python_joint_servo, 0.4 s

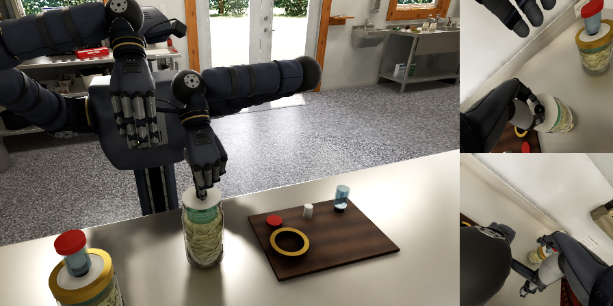R joints 131 17 -84 98 95 -97 82, 440 17 336, 0 0 -100, 100 0 0, 96, tips 15 -12 123, 21 106 124, 4 106 125, -13 107 122, -28 104 102. L joints -61 142 86 119 80 -88 85, 480 103 196, 0 1 -100, -100 -7 0, 10, tips 15 -28 124, 15 -60 126, 7 -45 63, -10 -43 56, -22 -42 51. Torso joints 648. Camera 997 28 568, -85 23 -48, 27 96 -2
right.servo_j([2.294, 0.291, -1.461, 1.715, 1.664, -1.689, 1.433])
right.gripper.move(0.096)
right.move_thumb(0.015, -0.012, 0.123)
right.move_index(0.021, 0.106, 0.124)
right.move_middle(0.004, 0.106, 0.125)
right.move_ring(-0.013, 0.107, 0.122)
right.move_little(-0.028, 0.104, 0.102)
left.servo_j([-1.069, 2.482, 1.502, 2.085, 1.393, -1.541, 1.491])
left.gripper.move(0.010)
left.move_thumb(0.015, -0.028, 0.124)
left.move_index(0.015, -0.060, 0.126)
left.move_middle(0.007, -0.045, 0.063)
left.move_ring(-0.010, -0.043, 0.056)
left.move_little(-0.022, -0.042, 0.051)
torso.move(0.648)

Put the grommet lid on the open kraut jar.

left.servo_j([-1.045, 2.460, 1.467, 2.095, 1.404, -1.468, 1.428])
left.gripper.move(0.000)
left.move_thumb(0.017, -0.046, 0.119)
left.move_index(0.018, -0.043, 0.119)
left.move_little(-0.021, -0.041, 0.051)
